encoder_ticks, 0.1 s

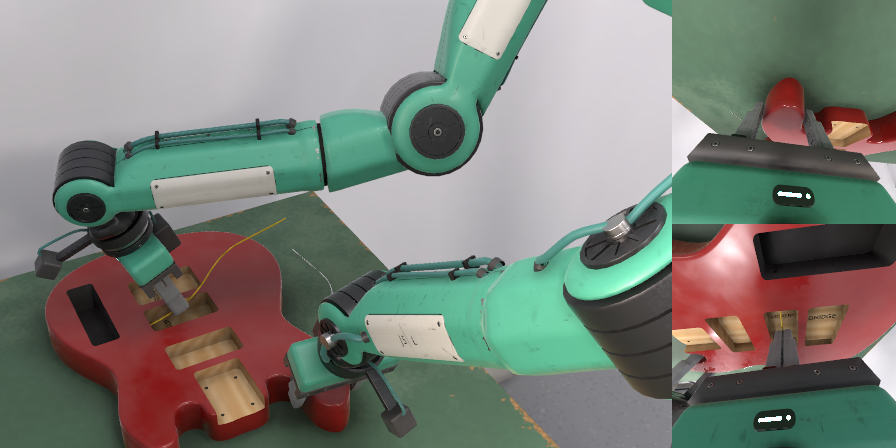R joints 30 -5 29 61 -27 -106 152, 550 -363 61, -37 -1 -93, 7 -100 -2, 1. L joints 60 0 -120 70 75 -26 -15, 446 -171 33, -3 -49 -87, 100 -9 1, 59. Torso joints 842. Base. Camera 811 541 802, -39 -73 -56, -88 47 -1
2385,1991,2382,2743,1741,847,3777,1,2730,2043,685,2846,2900,1753,1872,59,842,0,0,2048

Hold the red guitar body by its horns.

2399,1996,2384,2715,1741,859,3784,0,2730,2042,684,2844,2908,1753,1860,50,842,0,0,2048
